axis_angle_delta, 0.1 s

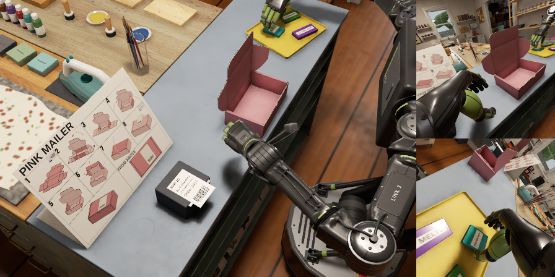R 477 -462 917, 11 -5 -99, 31 95 -2, 69, tips 15 4 124, 21 89 126, 4 89 125, -13 89 122, -28 91 108. L 448 198 994, -2 -49 -87, -83 50 -26, 52, tips 15 -14 124, 21 -80 126, 4 -81 126, -12 -81 122, -28 -83 109. Base. Camera 341 941 1955, 18 -59 -79, -96 -28 -1

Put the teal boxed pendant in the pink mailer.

right position: 0.0 0.0 -2.3; rotation: 0.57 -0.54 0.62 0.1; thumb: 0.0 0.0 0.0; index: 0.0 0.0 0.0; middle: 0.0 0.0 0.0; ring: 0.0 0.0 0.0; little: 0.0 0.1 0.0
left thumb: 0.0 0.0 0.0; index: 0.0 0.0 0.0; middle: 0.0 0.0 0.0; ring: 0.0 0.0 0.0; little: 0.0 0.0 0.0
base: 0.0 0.0 0.0
